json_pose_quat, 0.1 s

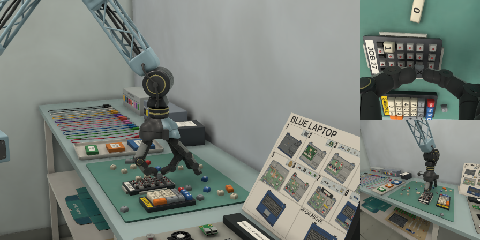R 543 -357 48, -1 0 -100, 98 -22 -1, 8, tips 0 -18 159, 30 112 167, 0 13 160, -30 112 167. Camera -206 -1581 561, 54 81 -24, 83 -56 -1
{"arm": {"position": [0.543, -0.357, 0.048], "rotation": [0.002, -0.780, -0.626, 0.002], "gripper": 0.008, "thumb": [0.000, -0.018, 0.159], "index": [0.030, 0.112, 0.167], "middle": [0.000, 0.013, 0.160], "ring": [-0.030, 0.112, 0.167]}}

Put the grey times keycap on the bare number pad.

{"arm": {"position": [0.543, -0.356, 0.043], "gripper": 0.000, "thumb": [0.000, -0.016, 0.157], "index": [0.030, 0.111, 0.167], "middle": [0.000, 0.010, 0.159], "ring": [-0.030, 0.111, 0.167]}}
